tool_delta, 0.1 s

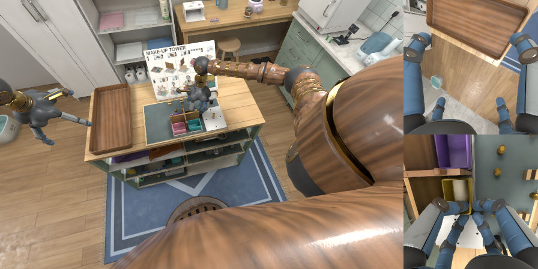R -34 803 611, -12 98 -16, 55 19 81, 18, tips 0 -19 179, 19 0 179, 0 18 179, -19 0 179. L -588 568 398, -19 91 36, 96 26 -15, 195, tips 0 110 179, 110 0 179, 0 -110 179, -110 0 179. Camera 1729, -1 88 48, 100 1 0

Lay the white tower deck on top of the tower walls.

R500497479500500500507t500495500i505500500m500505500r495500500 L500500500
